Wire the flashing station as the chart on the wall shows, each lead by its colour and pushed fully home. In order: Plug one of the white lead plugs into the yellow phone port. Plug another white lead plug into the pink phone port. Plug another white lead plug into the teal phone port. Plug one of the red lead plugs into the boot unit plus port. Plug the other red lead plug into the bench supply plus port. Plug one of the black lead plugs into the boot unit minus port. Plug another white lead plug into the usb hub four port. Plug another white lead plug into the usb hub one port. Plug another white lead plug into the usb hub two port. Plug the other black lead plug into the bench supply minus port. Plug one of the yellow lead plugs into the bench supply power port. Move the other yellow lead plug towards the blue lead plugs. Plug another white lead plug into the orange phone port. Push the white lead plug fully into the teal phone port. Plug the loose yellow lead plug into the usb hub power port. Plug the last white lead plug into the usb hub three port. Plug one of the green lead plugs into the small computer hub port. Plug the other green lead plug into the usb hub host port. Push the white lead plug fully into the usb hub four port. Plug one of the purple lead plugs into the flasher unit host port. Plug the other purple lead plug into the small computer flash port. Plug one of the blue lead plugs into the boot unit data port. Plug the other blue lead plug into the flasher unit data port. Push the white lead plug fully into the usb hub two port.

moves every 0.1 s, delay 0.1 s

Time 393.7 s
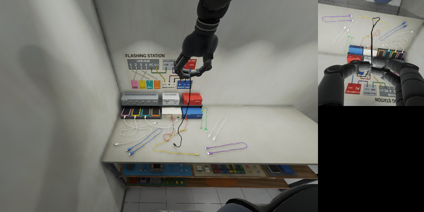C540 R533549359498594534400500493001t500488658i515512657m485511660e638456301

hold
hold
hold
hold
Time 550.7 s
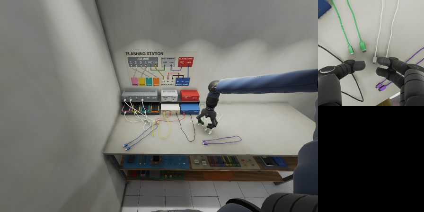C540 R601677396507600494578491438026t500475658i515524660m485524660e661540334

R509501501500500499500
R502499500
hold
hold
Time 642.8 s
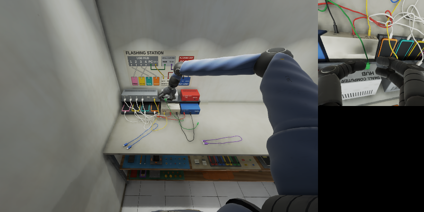C540 R516649446479593531402480493023t500477659i515522660m485522660e621537364

R509501441498502499500t500497500i500502500m500502500e524500486
R523506448496505498500e527504484
R538509459494509498500t500498500e528504482
R551512473492512497500e528504481
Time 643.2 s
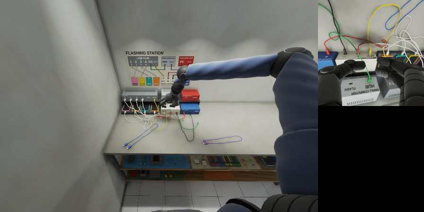C540 R521649423481593530402481497026t500475658i515524660m485524660e633536358

R557512483490513496500e525504482
R559511487490513497500e526505480
R559512488490514497500e527507479
R559514487490514497500e524507480
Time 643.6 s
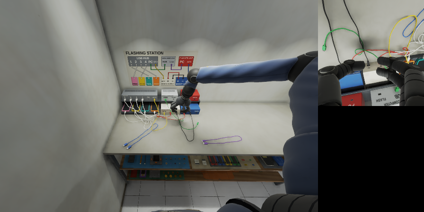C540 R545654414489597521403485517027t500474658i515524660m485524660e645537349

R556518487491513497500e522508481
R552523488492511498500
R546529488492509499500
R537530489494508499500
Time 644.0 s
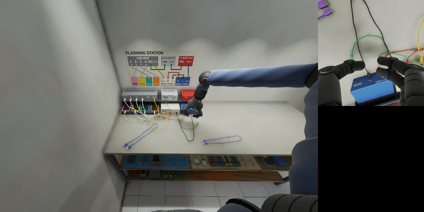C540 R570663408495599510408492537027t500474658i515524660m485524660e655540340

R527527490496506499500
R519520493498504499500
R512513494499502499500e503505497
R506506496499501499500
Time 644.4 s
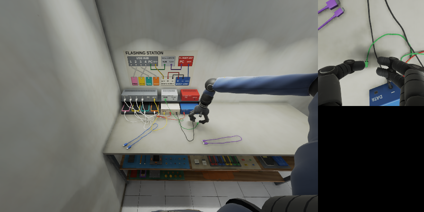C540 R583675404496600503411495546027t500474658i515524660m485524660e660547335

hold
hold
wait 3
R499499500
hold
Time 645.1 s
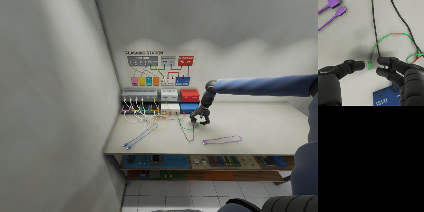C540 R585677403497600502412496547027t500474658i515524660m485524660e660547335

R499498500
hold
hold
Rt500505500i500496500m500496500
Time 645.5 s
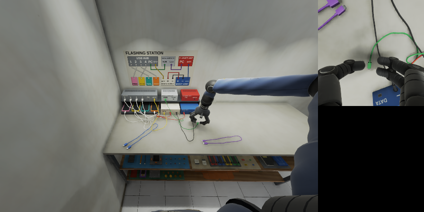C540 R585677404497600502412496547027t500474658i515524660m485524660e660547335

R500501499t500503500i500499500m500499500
R500503500t500505498i500496499m500497499
R500503501t500500499i500499500m500499500
R500503501t500503499i500497499m500497499
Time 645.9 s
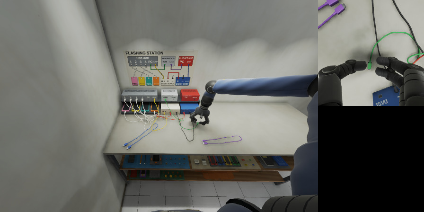C540 R585678404497600502412496547020t500478658i515521660m485522660e660547336

R500504500t500500501i500499500m500498500
R500504500t500501500i500498500
R500503500t500498501i500500501m500501501
R500503500500501499500t500502499i500498499m500498499
